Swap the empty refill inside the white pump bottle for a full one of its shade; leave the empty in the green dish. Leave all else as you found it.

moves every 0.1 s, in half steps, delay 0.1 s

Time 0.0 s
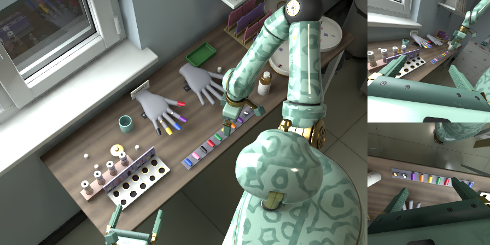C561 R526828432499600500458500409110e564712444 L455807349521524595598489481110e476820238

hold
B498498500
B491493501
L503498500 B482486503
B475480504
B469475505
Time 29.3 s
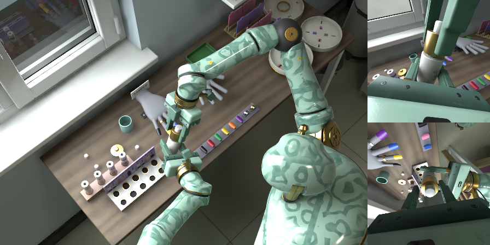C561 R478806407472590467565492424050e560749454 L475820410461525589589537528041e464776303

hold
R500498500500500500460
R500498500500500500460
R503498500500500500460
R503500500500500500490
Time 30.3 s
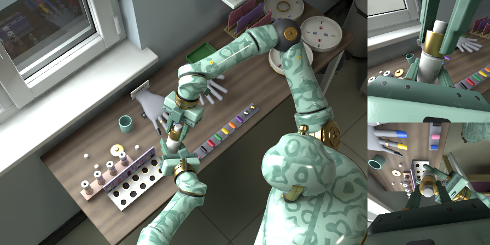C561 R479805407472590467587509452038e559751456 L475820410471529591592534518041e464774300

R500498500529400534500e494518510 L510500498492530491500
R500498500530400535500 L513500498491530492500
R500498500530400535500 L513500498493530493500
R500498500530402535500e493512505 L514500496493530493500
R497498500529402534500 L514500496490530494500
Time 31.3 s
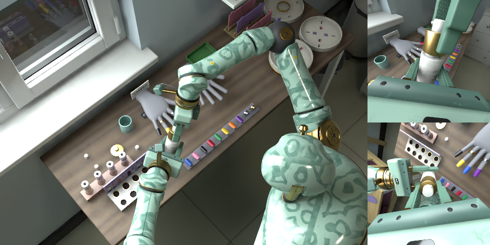C561 R479805407473591468496532595038e557758460 L478821409527543586592514464042e465770294

R497496497526400537500e496514507 L515500498491530492500
R497496497526400537500 L514502496491530492500
R499498499528400535500 L513500498491530492500
R499498499528400535500e498512506 L511500496491528489500
R499496499526400537500 L511500496491528489500
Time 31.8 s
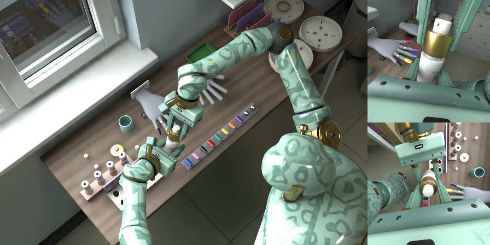C561 R479805407473591468415493552038e556760461 L481821408553547571579503439042e465772301

R499496499526402537500 L508500497489526488500
R500496497528402538500e499508504 L508498497488526487500
R500496497528402538500 L508498497488526487500
R501498499526400537500 L508500497488526487500
R503498497525408533500e499510504 L507500498489524488500
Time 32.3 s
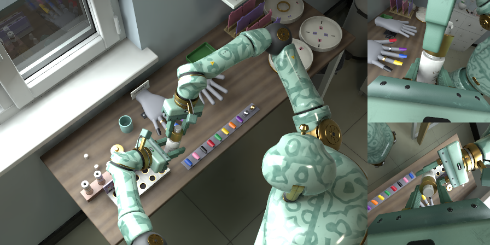C561 R479805408473591468417461460038e556762461 L482821407574546550560492420042e467776312

R503498497520422529500 L504498498491520489500
R503496497514448518500 L504498498494514492500
R504494496506476508500 L503496500
R505492497
R506490500
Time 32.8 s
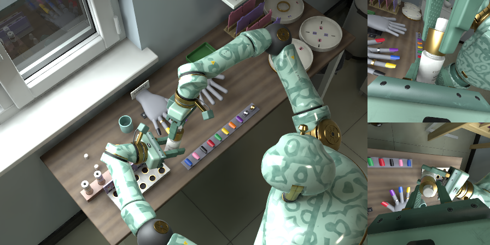C561 R479805408472590468456458421038e556763462 L483821406582543537547484413042e470782322

R506490500
hold
R501498499500500500500
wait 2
R509474508
R518454519500504497500
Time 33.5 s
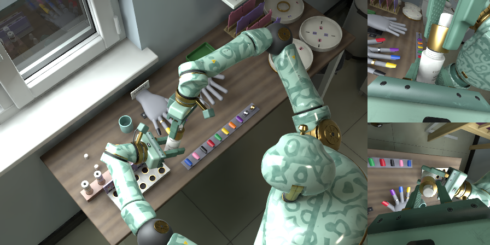C561 R479803408472590467456458421038e556763462 L483821406582543537547484414042e470782322

R524472527501514493500
R526506531502524486500e517500507
R523528531502530483500e512510511
R520536529502532483500
R520538529502532483500 L499498504499492499500
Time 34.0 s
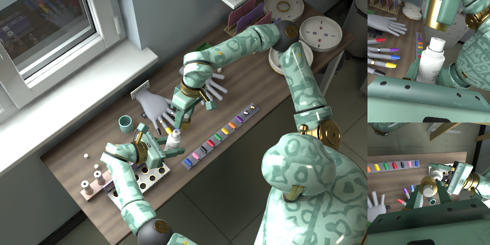C561 R484800414475592471443462427038e561761463 L483821406582543537547484414042e470782322

R521538527505532483500 L494496510497482497500e495488488
R521538527505532486500 L490494515497474495500e493482481
R521540527505532486500 L488492519495470493500e491486474
R521540527505532486500 L487494521497468492500e490490472
R521538527505534486500 L486492519497466492500
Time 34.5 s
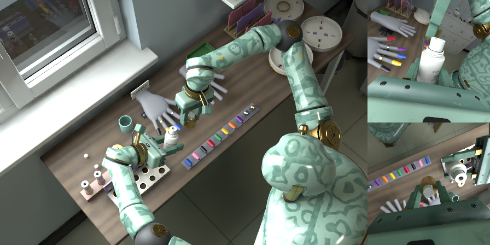C561 R490812423483597481416476451038e564764465 L481820410576541550561479424042e469780318

R521536527505532488500 L487492518498466490500
R521538527506532487500 L487492521499466489500
R520540526508532488500 L486494519498468487500
R521538527508534488500 L486492519498468487500
R521536527506534490500e506514508 L486492519501468487500
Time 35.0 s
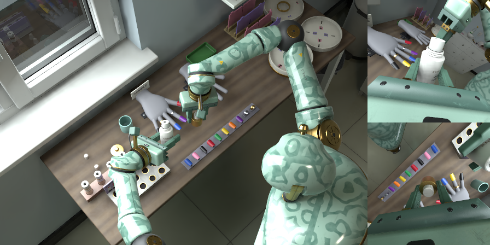C561 R495824431491599489403489479038e566765467 L477819415561535571579470447042e466778311

R521538527508534491500e502516507 L486492519501468487500
R520546529509534492500e502516507 L484492518502468486500
R518552524509530492500e499518507 L486490519505470486500
R514568515505520494500 L486492519505470486500
R506582508503510497500 L484494518503470484500
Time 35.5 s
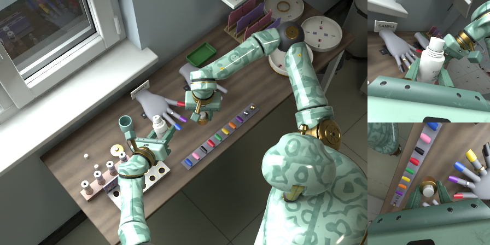C561 R501836438498600498401498510038e566770469 L473817421542527587587459471042e464779306

R503566503 L485492516505470483500
R503544500 L487492515506472484500
R503530497 L489492512506478487500
R501522499500500500514 L492494509505486491500
R500510500 L497496503503492497500
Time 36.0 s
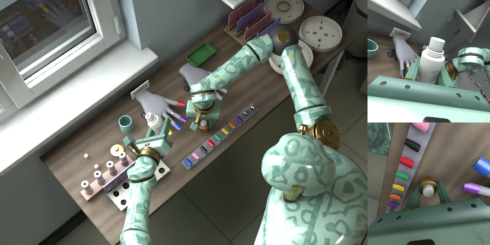C561 R502853439500600500401500515038e563776470 L468816426521519596584447492042e462788303

hold
L501498499500500500500
R501498499
hold
hold
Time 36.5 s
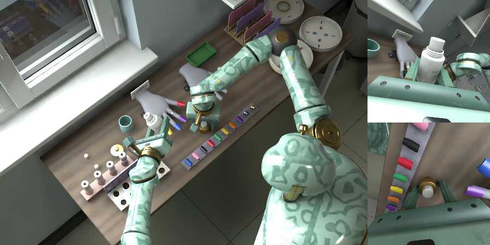C561 R501854440500600500401500515052e563776470 L468815426518518597583445494042e462790302

R501470499
R500442500500502500492e514482499
R496422499499508504500
R491418495499514507500
R482436490499522513500
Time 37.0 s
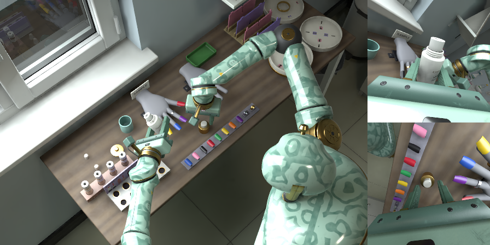C561 R501841439498600499402498519044e566773470 L468815426518518597583445494042e462790302

R475458489495528517500
R474470490494530519500
R472472489494530519500
R472472486491530519500
R474470487490530518500e506510505
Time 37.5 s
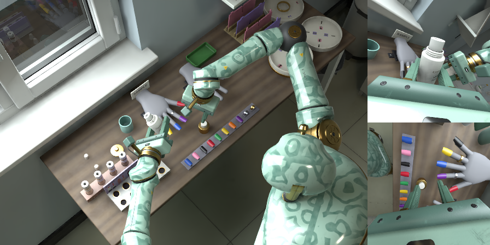C561 R494830436481598497412485544044e568770469 L468815426518518597583445494042e462790302

R475470489490530518500
R475472489490530518500
R474472487487530518500
R474470487487530518500
R475470489485528516500
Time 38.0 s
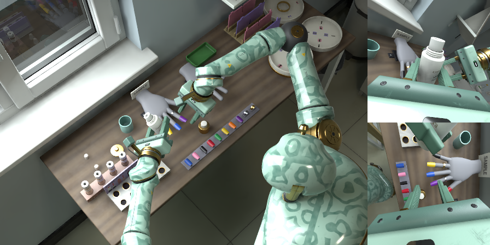C561 R486823433464593494432478570044e570771470 L468815426518518597583445494042e462790302

R474468487484528518500
R474470487484528518500
R474470487483526517500
R475468489480526517500
R475468489480526517500
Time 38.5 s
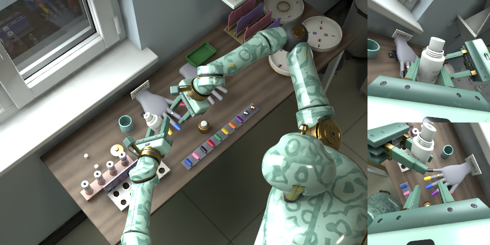C561 R479814430448585491456482588044e570771470 L468815426518518597583445494042e462790302

R475468489480526517500e497510503
R474468487480526517500
R475470489478524515500
R477468487477522517500
R477468487475522516500
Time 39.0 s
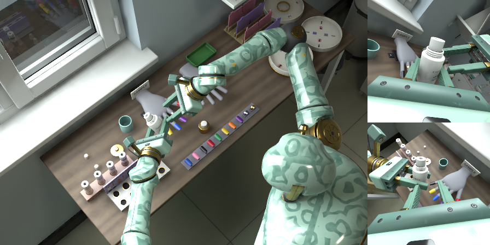C561 R472806427434574489480497598044e569772471 L468815426518518597583445494042e462790302

R475468489475522516500
R475468489475522516500
R478470489477520514500
R482474490479514511500
R488482492485510508500
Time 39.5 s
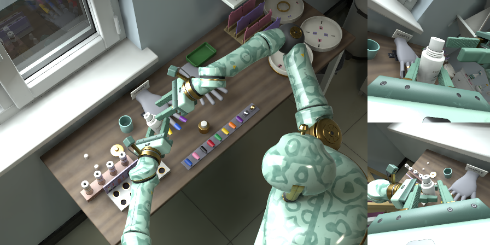C561 R465798425423562488499518598044e568773470 L468815426518518597583445494042e462790302

R493490496492506506500
hold
hold
hold
R486510495
R471520490e470510498
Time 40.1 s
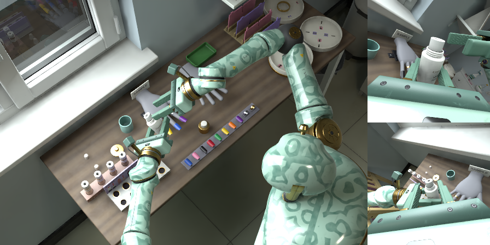C561 R463796424420558487501524597044e567774470 L468815426518518597583445494042e462790302

R468524491
R471520493
R484510497
R496502499
hold
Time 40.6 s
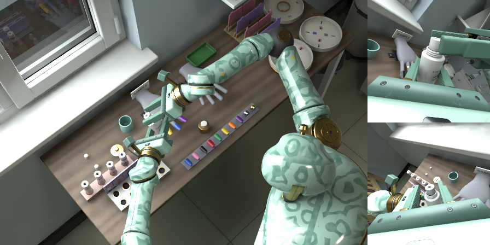C561 R456802422420559487502523597044e560775469 L468815426518518597583445494042e462790302

R501498499500500500495
hold
hold
R503498500501500501495
hold
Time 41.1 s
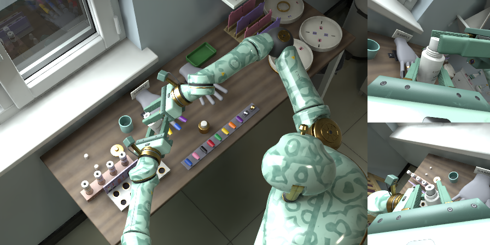C561 R456802422420559487502523597034e560775469 L468815426518518597583445494042e462790302

R501498499500500500495
R501498499
R501498499500500500495
hold
R501498499500500500495
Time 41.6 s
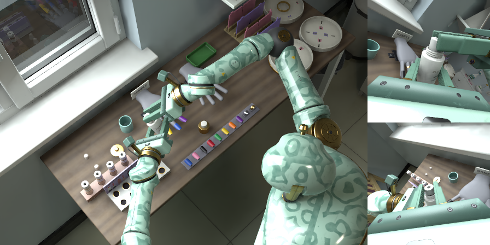C561 R456801422420559487502523597024e560775469 L468815426518518597583445494042e462790302

hold
hold
hold
R503498500500500500495
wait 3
R486476504
R472456510
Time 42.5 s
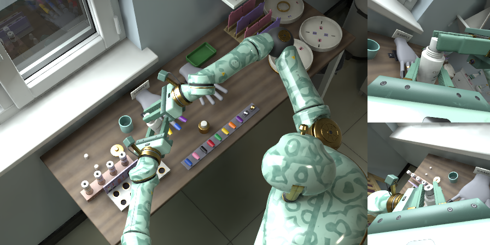C561 R456801423420559487502523597023e560775469 L468815426518518597583445494041e462790302

R469450510
R476456509
R488472505
hold
hold
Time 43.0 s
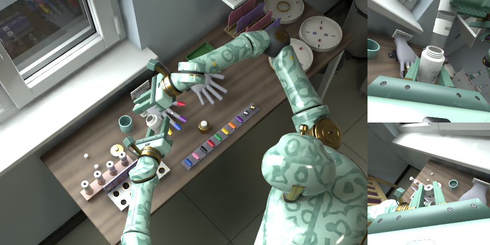C561 R450791425420559487502523597022e556770466 L468815426518518597583445494041e462790302

hold
B501504501
B503516504
R498498496 B505532509
B507544512
B508548513
